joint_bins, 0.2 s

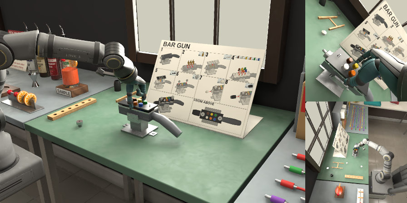R joints 79 23 38 86 16 51 -55, 440 -315 886, 0 -1 -100, 100 1 0, 36, tips 13 5 105, 12 70 105, 5 38 53. Torso joints 366. Base. Camera -295 -983 1284, 72 59 -37, 62 -78 -5

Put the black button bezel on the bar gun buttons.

127 128 128 126 127 129 129 120 128 126 128 128 130 128 128 128 128 128 128 128 128
